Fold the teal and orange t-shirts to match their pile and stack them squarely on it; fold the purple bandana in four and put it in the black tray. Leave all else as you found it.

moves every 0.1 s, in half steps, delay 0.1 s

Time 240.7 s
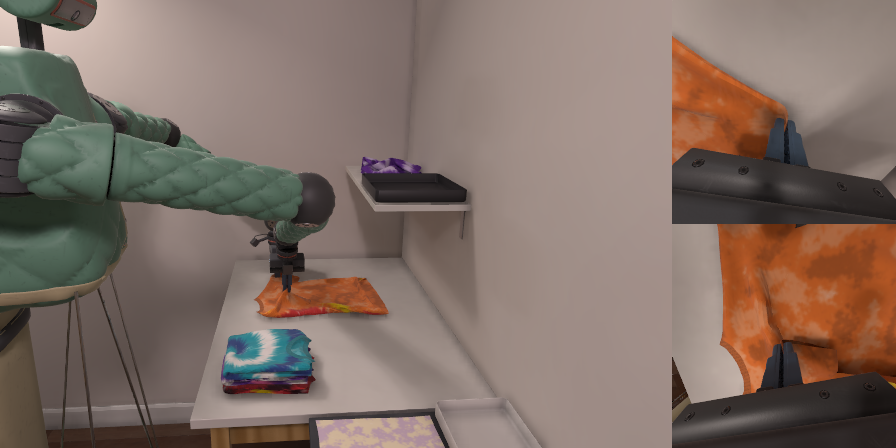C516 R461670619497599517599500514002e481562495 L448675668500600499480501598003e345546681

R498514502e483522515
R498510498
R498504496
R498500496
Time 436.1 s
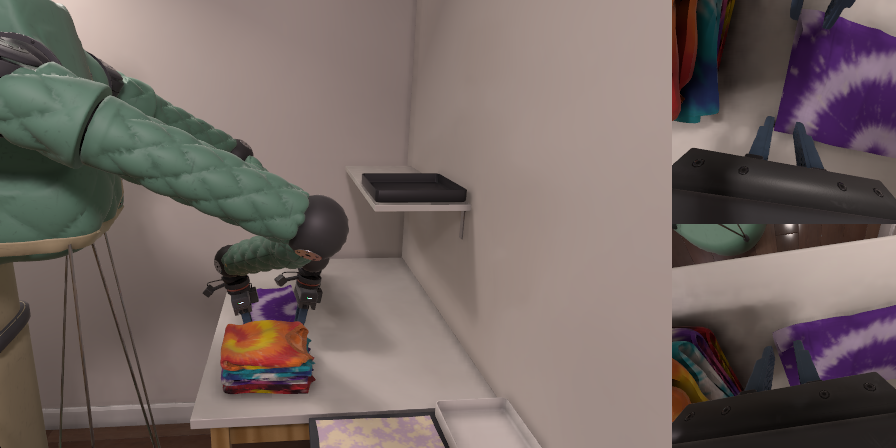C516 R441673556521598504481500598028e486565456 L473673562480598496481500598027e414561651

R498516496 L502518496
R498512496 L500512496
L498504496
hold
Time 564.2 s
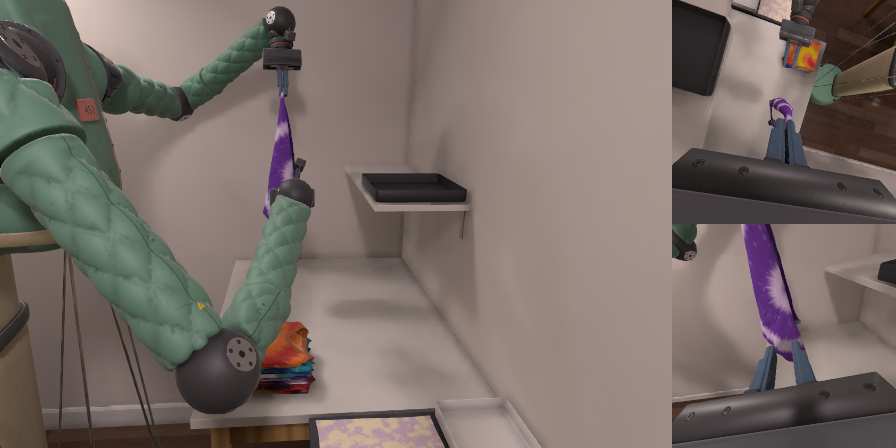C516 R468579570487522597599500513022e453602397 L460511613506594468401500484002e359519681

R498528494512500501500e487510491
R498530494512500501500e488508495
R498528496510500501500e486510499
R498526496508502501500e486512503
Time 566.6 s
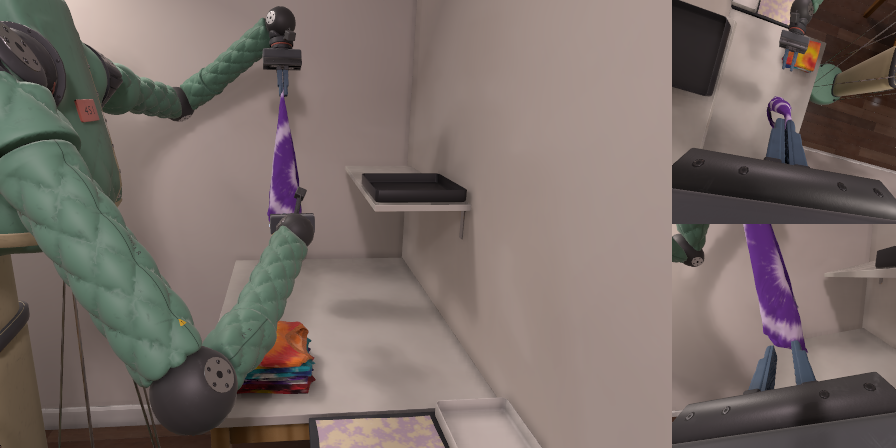C516 R468591570487509599599500513022e447606394 L461511613506594468401500484002e360520681

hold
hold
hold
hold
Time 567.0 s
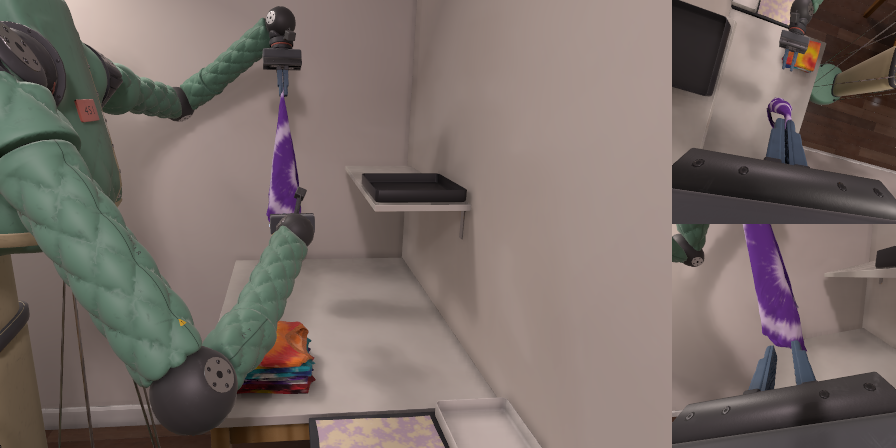C516 R468591570487509599599500513022e447606394 L461511613506594468401500484002e360520681

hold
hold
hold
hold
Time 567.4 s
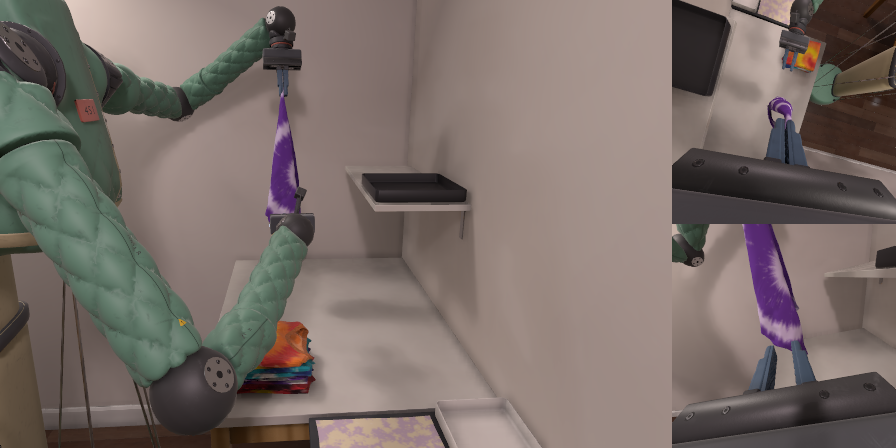C516 R468591570487509599599500513022e447606394 L461511613506594468401500484002e360520681

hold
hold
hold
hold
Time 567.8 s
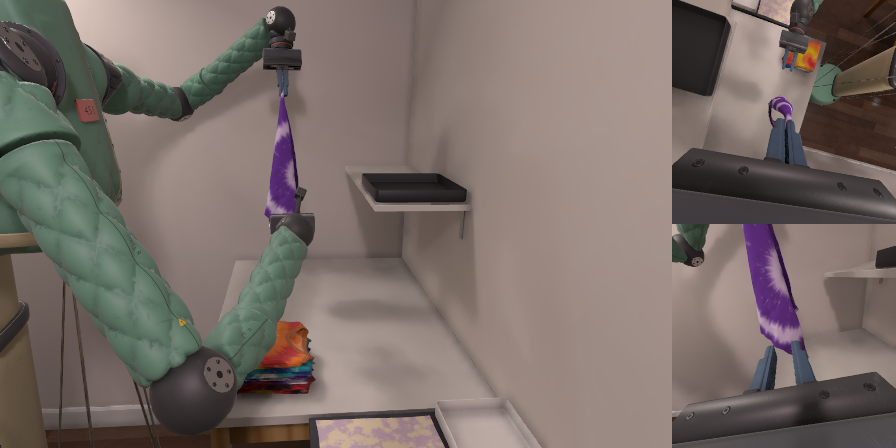C516 R468591570487509599599500513022e447606394 L461511613506594468401500484002e360520681

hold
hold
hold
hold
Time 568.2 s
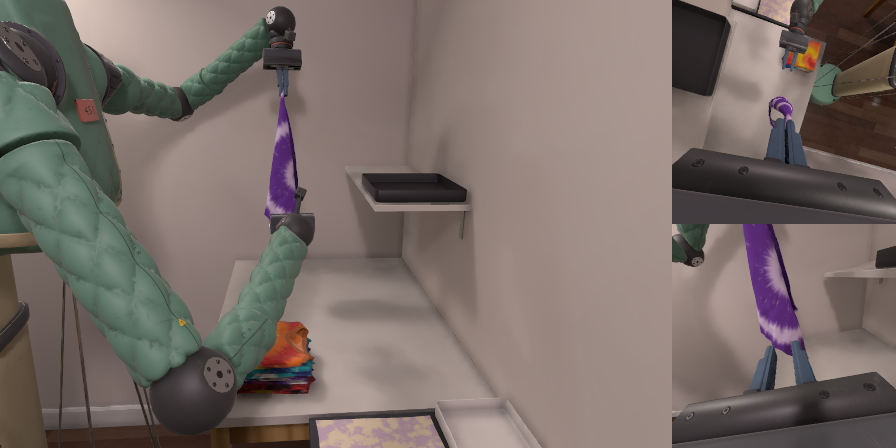C516 R468591570487509599599500513022e447606394 L461511613506594468401500484002e360520681

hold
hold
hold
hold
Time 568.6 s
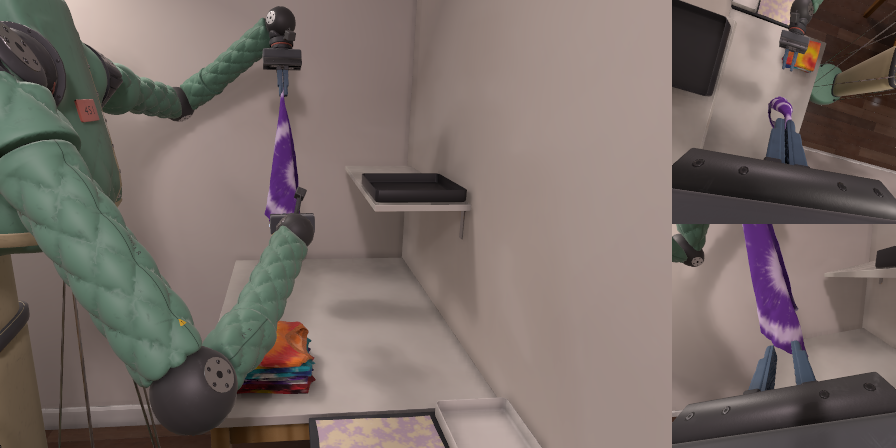C516 R468591570487509599599500513022e447606394 L461511613506594468401500484002e360520681

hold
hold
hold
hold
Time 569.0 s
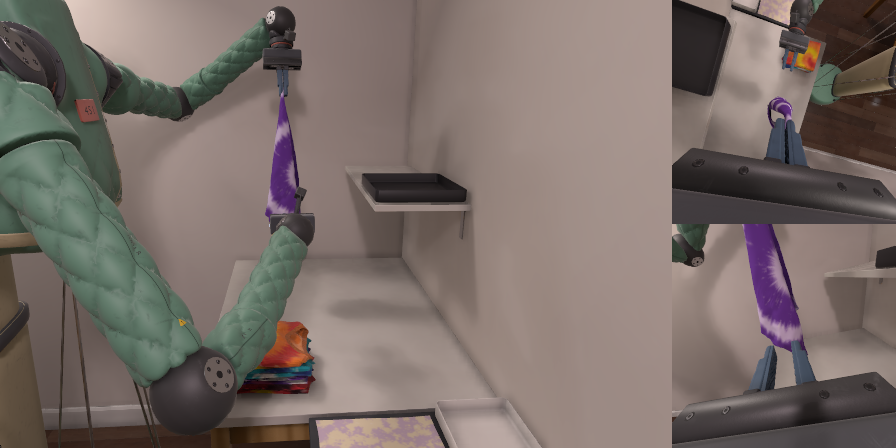C516 R468591570487509599599500513022e447606394 L461511613506594468401500484002e360520681

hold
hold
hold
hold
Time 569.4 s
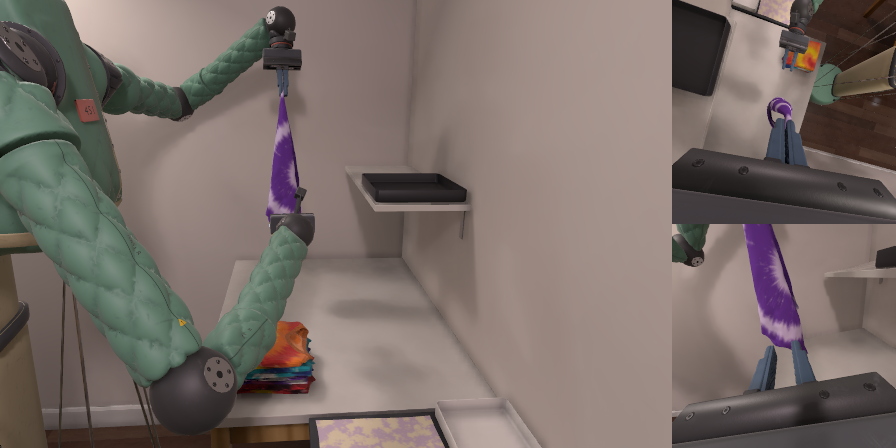C516 R468591570487509599599500513022e447606394 L461511613506594468401500484002e360520681

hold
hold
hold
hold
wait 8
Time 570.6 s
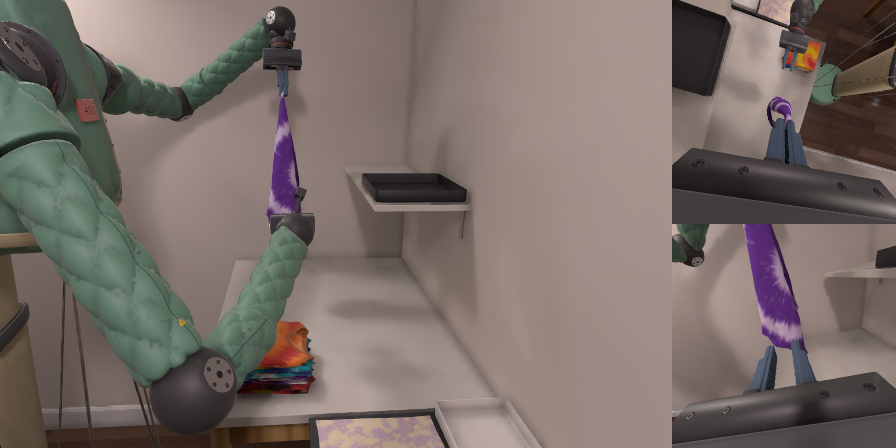C516 R468591570487509599599500513022e447606394 L461511613506594468401500484002e360520681

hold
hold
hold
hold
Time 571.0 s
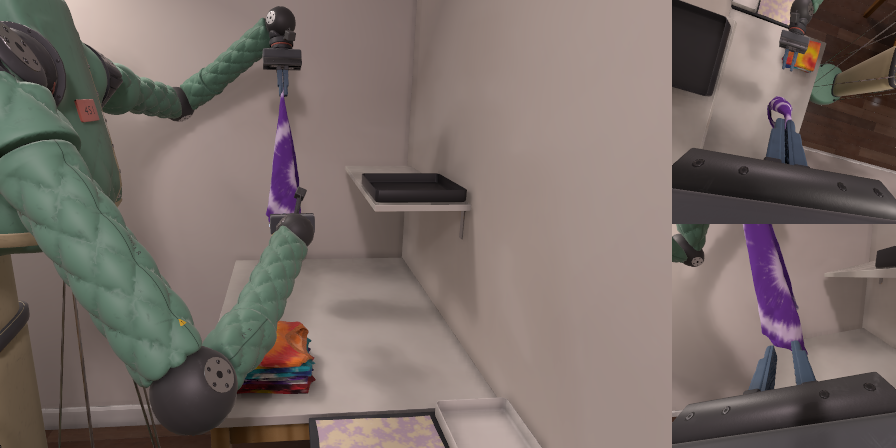C516 R468591570487509599599500513022e447606394 L461511613506594468401500484002e360520681

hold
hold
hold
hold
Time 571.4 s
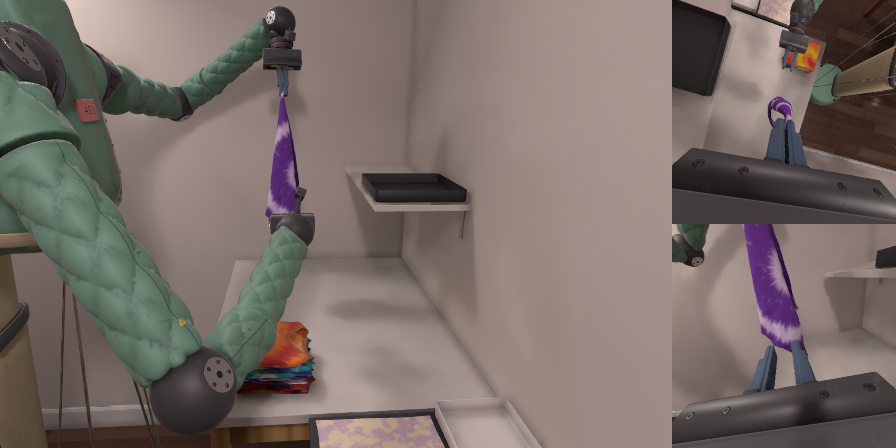C516 R468591570487509599599500513022e447606394 L461511613506594468401500484002e360520681

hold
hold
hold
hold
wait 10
